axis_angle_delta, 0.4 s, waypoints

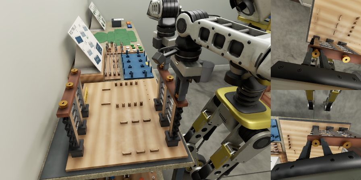R 351 -36 1101, 0 0 -100, -29 96 0, 34. L 350 166 1100, 0 0 -100, 1 -100 0, 24. Base. Camera 538 584 1419, -10 -82 -57, -99 12 -1

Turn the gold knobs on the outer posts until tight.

right position: 0.1 0.0 0.0; rotation: 0.00 0.00 1.00 22.3; gripper: 1.8
left position: -0.1 0.1 0.0; rotation: 0.00 0.01 -1.00 50.9; gripper: 1.6
base: 0.0 0.0 0.0
